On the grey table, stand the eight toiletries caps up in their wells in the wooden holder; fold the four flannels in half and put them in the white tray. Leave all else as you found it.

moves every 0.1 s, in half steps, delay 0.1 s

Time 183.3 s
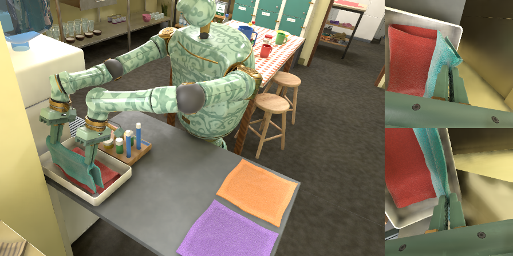C536 R395668447482594470452465419005e431632530 L432668424483594471453466419004e511599428

R486472473493500505500 L486474473
R489480481 L491482482496500501500
R495488491 L495488491496500501500
L499494496
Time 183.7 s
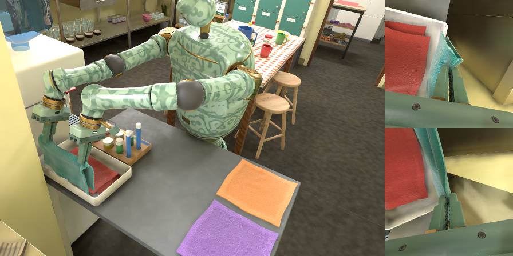C536 R392663441481592467453462420005e433625525 L429664419481593467453463420004e510597429

R500498500
L502498499498500501500
hold
hold
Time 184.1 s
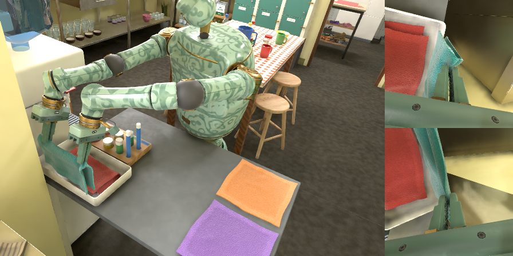C536 R392663441480592467453462421005e433624524 L429663419481592467453462420004e510597429

hold
hold
hold
hold
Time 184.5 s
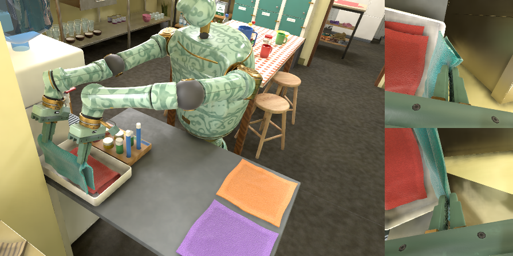C536 R392663441480592467453462421005e433624524 L429663419481592467453462420004e510597429

hold
hold
hold
hold
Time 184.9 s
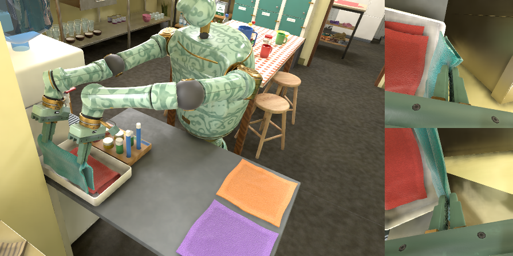C536 R392663441480592467453462421005e433624524 L429663419481592467453462420004e510597429

hold
hold
hold
hold
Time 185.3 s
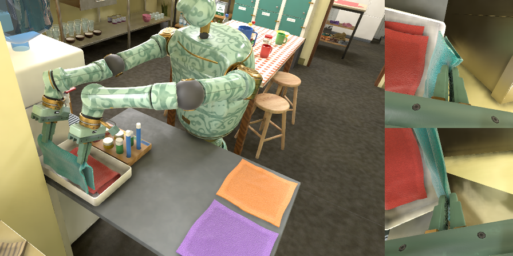C536 R392663441480592467453462421005e433624524 L429663419481592467453462420004e510597429

hold
hold
hold
hold
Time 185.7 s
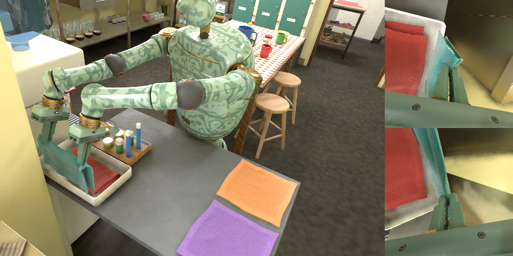C536 R392663441480592467453462421005e433624524 L429663419481592467453462420004e510597429

R503506503 L501508504
R504516505 L504518505
R505528509 L506528511500500500500
R509534514 L509534514
R511534519504498499500 L514534520504500499500
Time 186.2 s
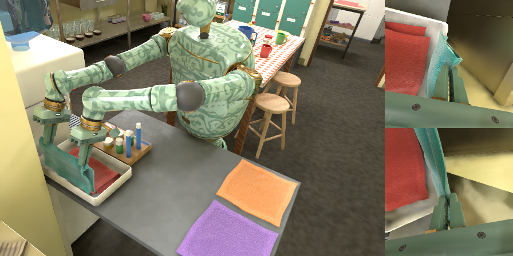C536 R392667442480592467453462420005e433627526 L430667420481592467453462420004e510599428

R515532524505498496500 L515530524506500498500
R517528528505500496500 L517528528506500498500
R517526530506500498500 L517526530505500496500
R517526530508500497500 L518526532505500496500
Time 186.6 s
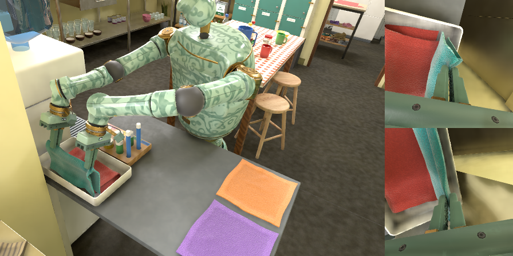C536 R395674447482594470453465419005e431634530 L433674425482594470453465419004e511602427

R517528530507500495500 L519526529505500496500
R517528530507500495500 L519528527508500497500
R517526530507500495500 L517528530508500497500
R519528529507500495500 L517528530507500495500
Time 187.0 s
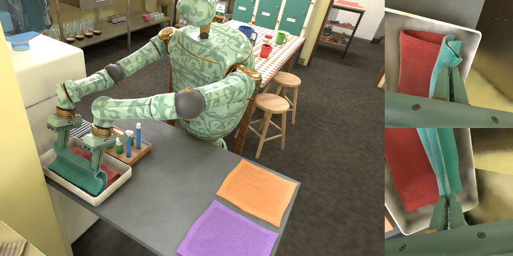C536 R398679453484595474452469418005e430640535 L436679430485595473452469418004e511604427

R517528530507500495500 L517528530507500495500
R517528528507500495500 L517528530507500495500
R517528528507500495500 L519528529509500495500
R517526530509500495500 L520528531511500494500
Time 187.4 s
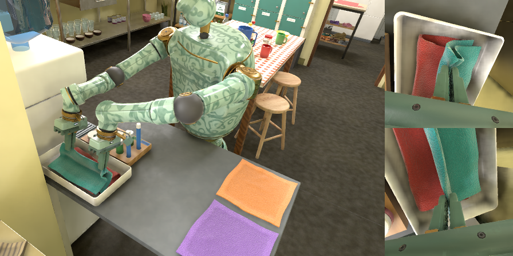C536 R403687459488597479451476416005e430645540 L440687438488597479451475416004e511608427

R518526532511500494500 L519526529511500494500
R516520526511500494500 L515520524509500495500
R511514519509500497500 L511514519509500495500
R506506511 L507508512
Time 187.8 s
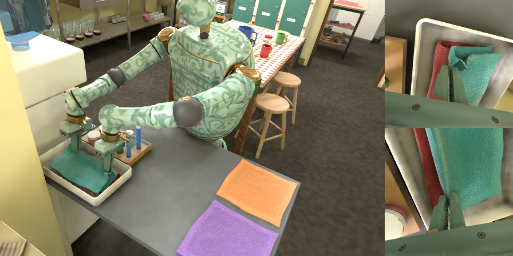C536 R406692465492599485450483415005e430649543 L443692443492599485450483415004e511611426

R503502503502500499500
hold
R500498500
R501498502500500500503 L502498499500500500510
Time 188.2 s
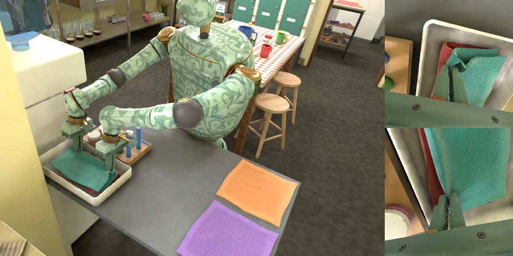C536 R407693467492599488450486414005e430649543 L444693445493599488450486415004e511612427

L503498501502500499504
R503498501501500497514 L501498502502500499507
R503498503505500496500 L501498504504500499500
R504498505507500495507 L504498505506500498516
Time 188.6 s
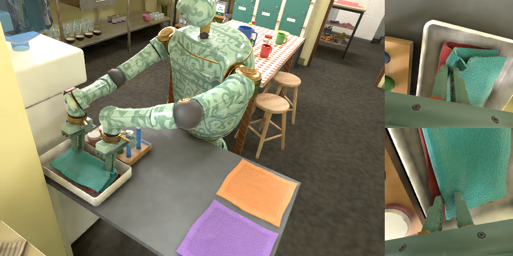C536 R407693467493599488450486414020e430649543 L444693445493599488450486415007e511612426

L503498503505500496500
R503498503504500499500 L503498503503500497500
L501498504504500499500
hold
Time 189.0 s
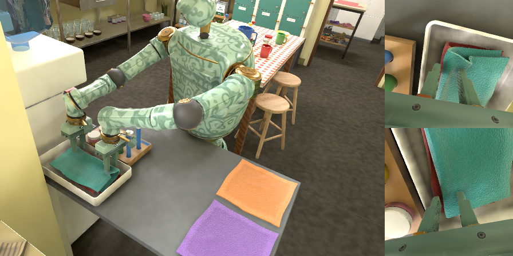C536 R407693468495600492450491414028e430648541 L445693446495600492450490414028e511613426

L502498499500500500500
hold
hold
hold
R501486502502500499503 L501486502500500500503
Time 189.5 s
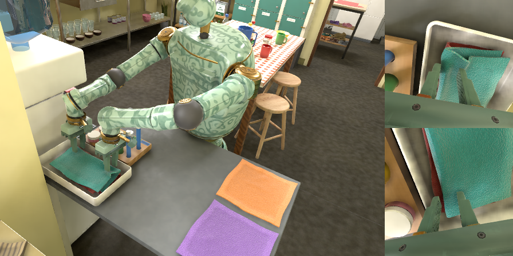C536 R407693468495600492450491414028e430648541 L445693446496600493450491414028e511613426

R501470504501500497507 L501472502502500499507
R502452499501500497500 L502454499
R502444495502500499506 L505442496502500499506
R504440488502500499500 L504440488
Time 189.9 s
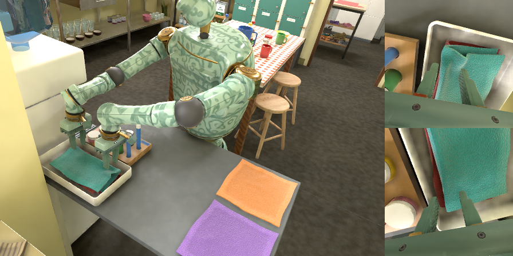C536 R407687468497600493450492414035e429645540 L445687446496600493450492414035e512609426

R504440482502500499506 L504440482502500499506
R504440477 L504442477
R504442477500500500503 L506444476500500500503
R504454482 L504454482
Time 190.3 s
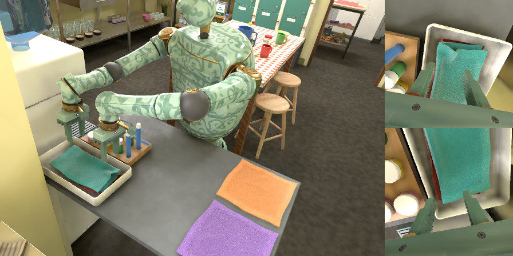C536 R408675464497600494450494414047e429637535 L446675442496600494449493414047e515602424

R503468486 L502466489
R502482493 L502482493
L501494497
hold
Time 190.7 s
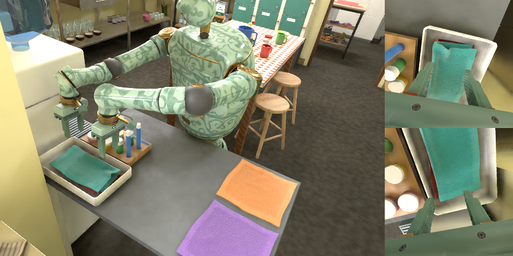C536 R408667461497600494450493414050e429632531 L446667439496600494449493414050e517598423

hold
hold
hold
B499502503
B498506512
